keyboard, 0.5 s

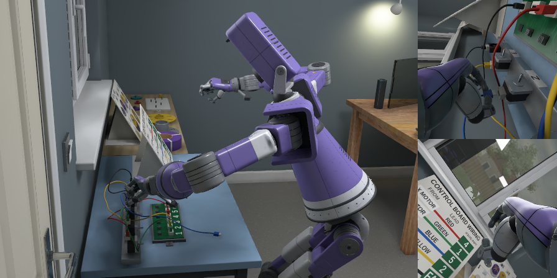R -6 509 2054, -68 70 23, -73 -62 -28, 14, tips 17 27 106, 17 67 108, 7 43 74, -10 40 66. L -273 749 1501, -78 63 -1, 12 13 -98, 5, tips 18 -33 106, 19 -59 108, 6 -45 62, -10 -43 55. Base. Camera 843, 1 32 95, 100 -3 0

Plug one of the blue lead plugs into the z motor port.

L> d3 f2 s2 k1 j3 x5
